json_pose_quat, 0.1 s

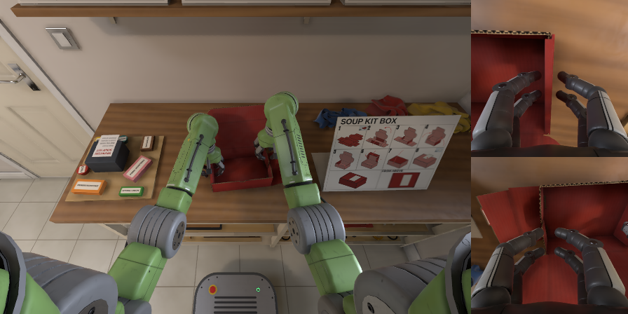R 557 -120 127, 13 2 -99, -10 100 0, 16, tips 19 -16 147, 18 16 146, -18 16 146, -18 -16 147. L 525 98 49, 0 0 -100, -12 99 0, 24, tips 18 20 147, 18 -20 146, -18 -20 147, -18 20 146. Base. Head 0 55. Camera 106 0 747, 57 0 -82, 0 -100 0
{"right": {"position": [0.557, -0.120, 0.127], "rotation": [0.065, -0.049, 0.997, 0.005], "gripper": 0.016, "thumb": [0.019, -0.016, 0.147], "index": [0.018, 0.016, 0.146], "middle": [-0.018, 0.016, 0.146], "ring": [-0.018, -0.016, 0.147]}, "left": {"position": [0.525, 0.098, 0.049], "rotation": [0.001, 0.059, -0.998, 0.001], "gripper": 0.024, "thumb": [0.018, 0.020, 0.147], "index": [0.018, -0.020, 0.146], "middle": [-0.018, -0.020, 0.147], "ring": [-0.018, 0.020, 0.146]}, "base": [0.000, 0.000, 0.000], "head": [0.000, 0.961]}

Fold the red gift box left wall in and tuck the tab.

{"right": {"position": [0.557, -0.120, 0.126], "thumb": [0.019, -0.016, 0.146], "ring": [-0.018, -0.016, 0.146]}, "left": {"gripper": 0.016, "thumb": [0.018, 0.015, 0.147], "index": [0.018, -0.016, 0.146], "middle": [-0.018, -0.015, 0.147], "ring": [-0.018, 0.016, 0.146]}}
